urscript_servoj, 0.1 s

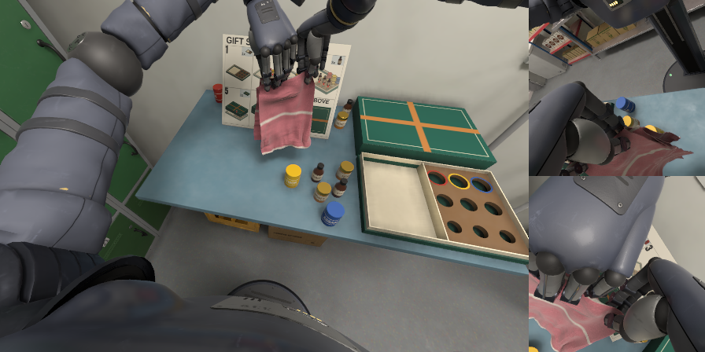R joints 124 17 -108 87 102 -54 35, 574 36 317, 0 0 -100, 82 57 0, 0, tips 14 37 125, 21 51 126, 4 52 126, -12 47 121, -28 49 109. L joints 96 24 -69 65 126 -113 -90, 521 110 318, 6 -8 -99, 82 57 0, 0, tips 15 -36 125, 21 -52 126, 3 -50 127, -12 -47 122, -27 -49 110. Torso joints 729. Base. Head 14 55. Camera 121 19 550, 56 14 -82, 24 -97 0
servoj([2.1574, 0.3047, -1.8824, 1.5115, 1.7827, -0.9478, 0.6112]) # right
rq_move(255) # right
set_thumb([0.014, 0.037, 0.125]) # right
set_index([0.021, 0.051, 0.126]) # right
set_middle([0.004, 0.052, 0.126]) # right
set_ring([-0.012, 0.047, 0.121]) # right
set_little([-0.028, 0.049, 0.109]) # right
servoj([1.6826, 0.4235, -1.2093, 1.1357, 2.2023, -1.9653, -1.5685]) # left
rq_move(255) # left
set_thumb([0.015, -0.036, 0.125]) # left
set_index([0.021, -0.052, 0.126]) # left
set_middle([0.003, -0.050, 0.127]) # left
set_ring([-0.012, -0.047, 0.122]) # left
set_little([-0.027, -0.049, 0.110]) # left
set_torso([0.729])
set_base([0.000, 0.000, 0.0000])
set_head([0.2457, 0.9596])

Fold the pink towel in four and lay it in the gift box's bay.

servoj([2.1591, 0.3038, -1.8825, 1.5139, 1.7816, -0.9481, 0.6141]) # right
set_thumb([0.017, 0.057, 0.117]) # right
set_index([0.020, 0.042, 0.122]) # right
set_middle([0.005, 0.047, 0.123]) # right
set_little([-0.027, 0.049, 0.109]) # right
servoj([1.6828, 0.4275, -1.2082, 1.1422, 2.2032, -1.9643, -1.5658]) # left
set_thumb([0.017, -0.057, 0.117]) # left
set_index([0.020, -0.041, 0.122]) # left
set_middle([0.005, -0.041, 0.123]) # left
set_ring([-0.012, -0.048, 0.122]) # left
set_base([0.000, 0.000, -0.1208])
